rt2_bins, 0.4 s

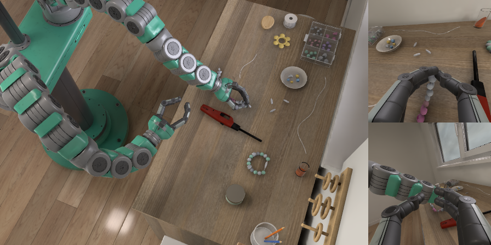R 729 -145 241, 35 94 2, 91 -33 -24, 18, tips 0 -18 145, 12 17 146, -12 16 146. L 929 34 56, 79 12 -60, 3 -99 -15, 1, tips 0 18 146, 12 9 140, -12 -8 147. Camera 982 -731 1420, -17 40 -90, 95 31 -4

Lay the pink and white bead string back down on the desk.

0 128 128 128 128 128 128 219 128 128 128 128 128 128 128 128 128 128 126 112 126 125 132 255 128 128 128 128 128 128 128 128 128
